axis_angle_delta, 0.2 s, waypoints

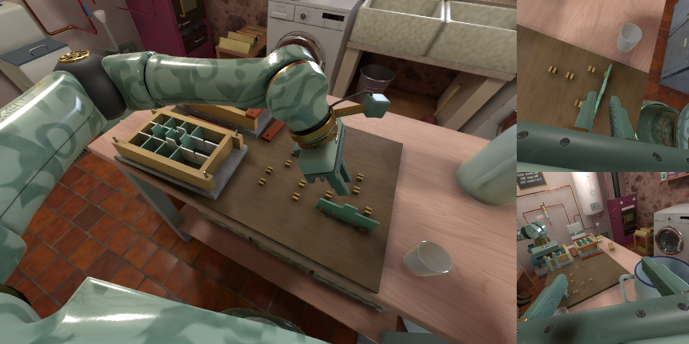R 422 -484 275, 58 80 -13, 81 -59 0, 110. L 396 -89 136, -7 -57 -82, -99 12 0, 20. Base. Camera 155 16 460, 58 13 -81, 22 -97 0

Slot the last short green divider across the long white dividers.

right position: 0.0 0.0 0.0; rotation: -0.29 0.28 0.91 0.4
left position: -0.8 -3.4 -2.8; rotation: 0.00 0.01 -1.00 8.1
base: 0.0 0.0 0.0
